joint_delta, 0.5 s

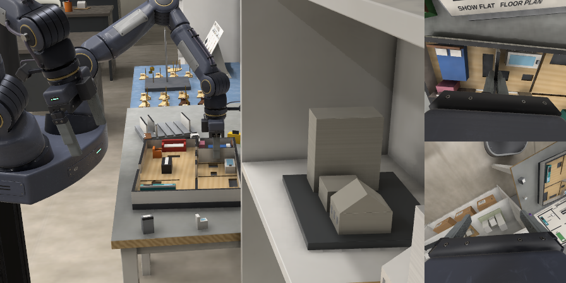R joints -5 -2 -30 104 -4 65 -25, 369 -370 339, 19 20 -96, 0 98 21, 110. L joints 38 50 30 101 -64 47 -132, 460 301 56, 0 0 -100, 27 -96 0, 5. Torso joints 589. Base. Camera 888 -1392 709, -24 91 -33, 97 25 -2

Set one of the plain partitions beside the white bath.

L499510492498490491506495 B500500500
